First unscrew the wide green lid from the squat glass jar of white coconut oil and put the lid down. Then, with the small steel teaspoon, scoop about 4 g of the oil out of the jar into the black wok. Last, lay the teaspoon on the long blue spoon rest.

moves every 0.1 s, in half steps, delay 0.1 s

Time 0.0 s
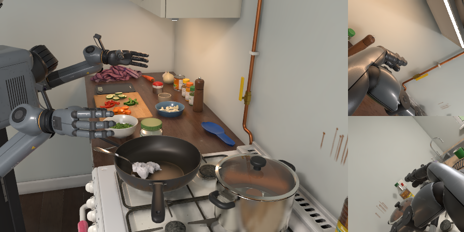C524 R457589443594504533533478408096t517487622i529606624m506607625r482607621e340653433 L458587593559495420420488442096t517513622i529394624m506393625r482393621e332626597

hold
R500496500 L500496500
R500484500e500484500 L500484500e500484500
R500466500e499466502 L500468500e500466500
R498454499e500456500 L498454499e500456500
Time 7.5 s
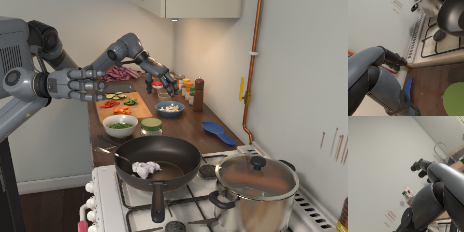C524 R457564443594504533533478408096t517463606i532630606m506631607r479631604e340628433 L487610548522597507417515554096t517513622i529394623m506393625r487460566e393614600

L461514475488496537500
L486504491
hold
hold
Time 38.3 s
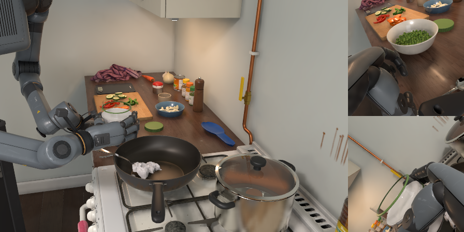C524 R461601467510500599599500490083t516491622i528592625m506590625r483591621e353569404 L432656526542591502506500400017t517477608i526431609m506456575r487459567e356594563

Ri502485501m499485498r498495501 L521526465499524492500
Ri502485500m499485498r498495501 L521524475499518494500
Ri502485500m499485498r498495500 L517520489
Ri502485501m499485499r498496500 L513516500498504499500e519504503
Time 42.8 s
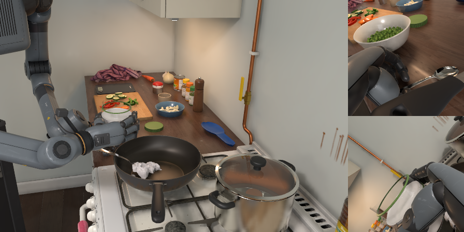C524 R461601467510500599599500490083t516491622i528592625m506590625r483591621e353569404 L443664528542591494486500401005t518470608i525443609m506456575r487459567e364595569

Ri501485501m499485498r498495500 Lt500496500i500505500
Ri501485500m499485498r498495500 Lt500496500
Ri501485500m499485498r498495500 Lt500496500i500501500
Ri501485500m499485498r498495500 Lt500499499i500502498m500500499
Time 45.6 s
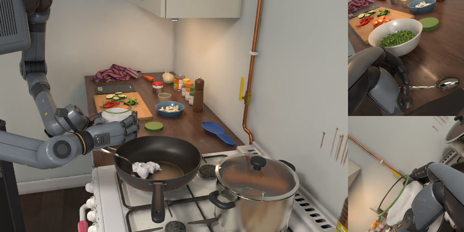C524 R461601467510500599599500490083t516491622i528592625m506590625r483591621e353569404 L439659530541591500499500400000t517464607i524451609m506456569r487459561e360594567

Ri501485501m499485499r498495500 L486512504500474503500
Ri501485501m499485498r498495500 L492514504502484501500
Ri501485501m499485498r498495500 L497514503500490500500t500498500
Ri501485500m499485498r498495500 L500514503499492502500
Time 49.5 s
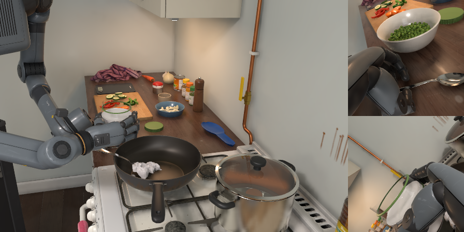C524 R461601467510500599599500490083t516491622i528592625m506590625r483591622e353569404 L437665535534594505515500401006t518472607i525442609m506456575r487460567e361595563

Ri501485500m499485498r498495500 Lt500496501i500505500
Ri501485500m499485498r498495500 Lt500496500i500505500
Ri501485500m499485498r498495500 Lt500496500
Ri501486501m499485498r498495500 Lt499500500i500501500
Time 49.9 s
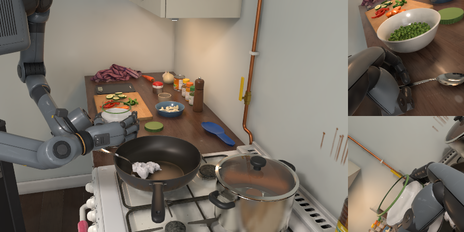C524 R461601467510500599599500490083t516491622i528592625m506590625r483591621e353569404 L437665535534594505515500401000t518467608i524448609m506456575r487460567e360595563

Ri501486501m499485498r498495500 Lt500498499i500502498m500500499r500500499
Ri501485501m499485499r498495500 Lt500497498i500504497m500500497r500500497
Ri501485501m499485499r498495500 Li500503498
Ri501485500m499485498r498495500 Lt500496499i500504499m500500497r500500497
Ri501485500m499485498r498495500 Lm500500497r500500497
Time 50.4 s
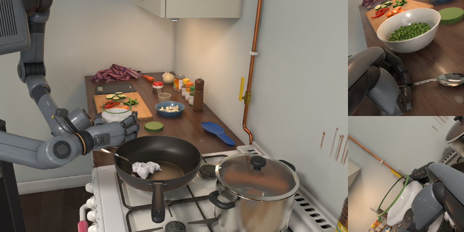C524 R461601467510500599599500490083t516491622i528592625m506590626r483591621e353569404 L437665535534594505515500401000t517467607i524449608m506456572r487460564e360595563

Ri501485500m499485498r498495500 Lm500500497r500500497
Ri501486501m499485499r498495500 Lm500500497r500500497
Ri501486501m499485498r498495500
Ri501485501m499485498r498495500 L499498502m500500497r500499498
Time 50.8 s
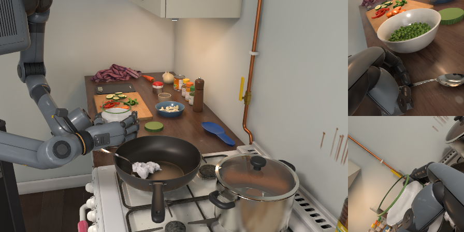C524 R461601467510500599599500490083t516491622i528592625m506590625r483591621e353569404 L437664535534594505515500401000t517467607i524450609m506456568r487460560e360595563

Ri501485501m499485498r498495500 L499492502
Ri501485501m499485499r498495500 L500486500t501497499i500503498m500499498r500499499
Ri501485500m499485498r498495500 L498482499t501499499i500502498r500499500
Ri501485500m499485498r498495500 L497480500t501499500m500500501r500500501
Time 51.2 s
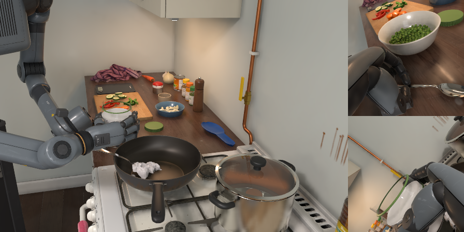C524 R461601467510500599599500490083t516491622i528592625m506590626r483591621e353569404 L437662535534594505515500401000t517466607i524450609m506455566r487459559e360595563

Ri501485500m499485498r498495500 L497480503m500501502r500500502
Ri501485501m499485499r498495500 L498480506m500501502
Ri501486501m499485499r498495500 L496480507
Ri501485501m499485498r498495500 L499486504
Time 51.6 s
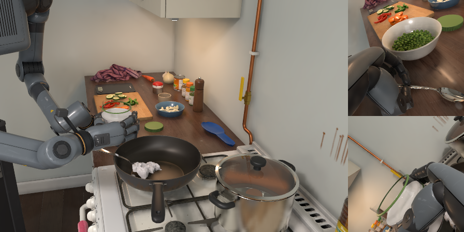C524 R461601467510500599599500490083t516491622i528592625m506590626r483591621e353569404 L436658536534594505515500401000t517466607i524449609m506456568r487458560e358595564

Ri501485500m499485498r498495500 L499494502
Ri501485500m499485498r498495500
Ri501485501m499485499r498495500
Ri501486501m499485498r498495500 L500498500
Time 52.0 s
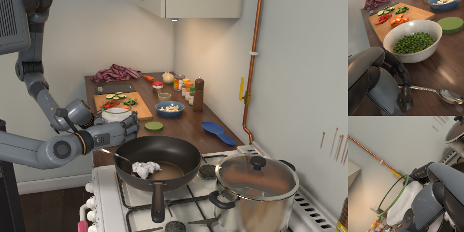C524 R461601467510500599599500490083t516491622i528592625m506590625r483591621e353569404 L436657536534594505515500401000t517466607i524449609m506456568r487458560e358594564

R507498504500502500500i501485501m499485498r498495500 L508464506500502500500
R519500508i501485500m499485498r498495500 L517422514500504500500
R525500511500502500500i501485500m499485498r498495500 L522410511506520499500e507496535
R525498511500504500500i501485501m499485499r498495500 L524414499510540498500e519494552
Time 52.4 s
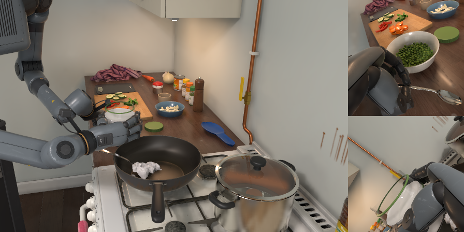C524 R464601468511500599599500489083t516491622i528592625m506590625r483591621e355569405 L439646538534594504512500401000t517466607i524449609m506456568r487458560e357594566

R525500511i502486501m499485499r498495500 L526420488514550496500t501497499i500503498
R524498509498504499500i501485501m499485499r498495500 L528424479515552494500e514494533
R524498509498504499500i501485500m499485498r498495500 L530428470515552494500m500500499r500500499e506496515
R525500508500504500500i501485500m499485498r498495500 L529428465515552494500i500504497e504496511
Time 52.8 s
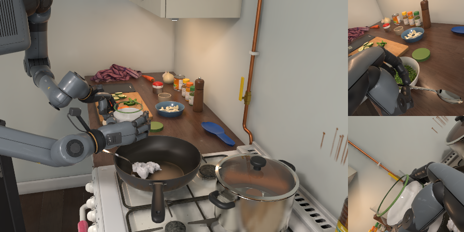C524 R469601470514500599599500486083t516491622i528592625m506590626r483591621e359570409 L444631535537593501480509403000t517466607i524449609m506456568r487458560e361593575

R525500508500504500500i501485500m499485498r498495500 L529428465515552494500m500499498r500500498e519496521
R525500511500504500500i501486501m499485498r498495500 L530428468516550493500e537496534
R525500511499504502500i502486501m499485498r498495500 L531428469516550493500i500503498e546494538
R525500511499504502500i501485501m499485498r498495500 L531430469516550493500t501498499e549490538
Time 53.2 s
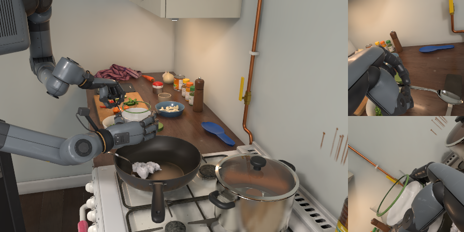C524 R476602471517499599599500483083t516491622i528592625m506590625r483591621e363571413 L451613526541591497442524422000t517466607i524449609m506455566r487458558e365592580

R526500509500504500500i501485501m499485499r498495500 L530430468518550491500m500500501r500500501e550486537
R525500508500504500500i501485501m499485499r498495500 L528428466518550491500e553486536
R524500509500504500500i501485500m499485498r498495500 L528426466518550491500t501498500m500501502r500500502e556484533
R524498509500504500500i501485500m499485498r498495501 L531422466518550491500e560480532
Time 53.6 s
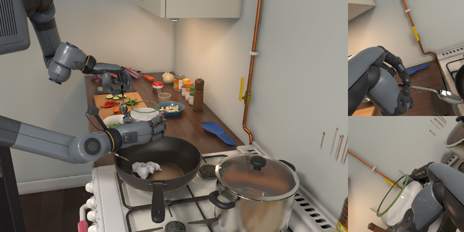C524 R482603473519500598598500481083t516491622i528592625m506590626r483591621e368571418 L458597519544589493419537454000t518466607i524449609m506455567r487458559e377589587

R515496507i501485500m499485498r498495501 L530420468516550490500e562476529
R505498504i501485501m499485498r498495500 L530422468517548489500e561474527
Ri501486501m499485498r498496500 L528426469519546490500e560472522
Ri501485501m499485498r498496500 L527430468517544489500e534494497
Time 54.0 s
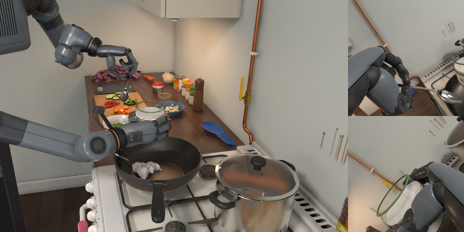C524 R485603474521499598598500479083t516491622i528592625m506590625r483591622e370571421 L465580511548587489412547492000t518466607i524449609m506456568r487458560e391585593

Ri501485501m499485499r498496500 L529436465517542489500t501497499e508522465
Ri501485500m499485498r498496500 L538440461517544489500i500504497m500500499r500500499e530510470
Ri501485500m499485498r498495500 L546448455520546488500e564478496
Ri501485500m499485498r498495500 L554462451522546487500m500499498r500500498e577462507
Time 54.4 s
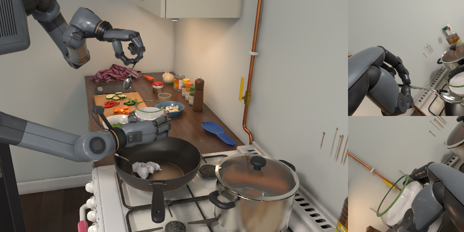C524 R484602474521499598598500479083t516491622i528592625m506590625r483591622e370571421 L473566503550585485420553528000t518466607i524449609m506456567r487458560e398585589

Ri501485501m499485498r498495500 L561476449520546485500
Ri501486501m499485498r498495500 L566490446519542487500
Ri501485501m499485498r498495500 L568500440515532489500
Ri501485501m499485499r498495500 L572514435507516495500
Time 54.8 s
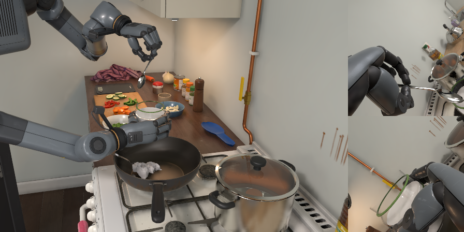C524 R485603475521500598598500479083t516491622i528592625m506590625r483591622e370571421 L487562491553583482439552559000t518466607i524449609m506455566r487458558e415576590

Ri501485501m499485499r498495500 L560518443
Ri501485500m499485498r498495500 L531512469
Ri501485500m499485498r498495500
Ri501485500m499485498r498495500 Lr500499500
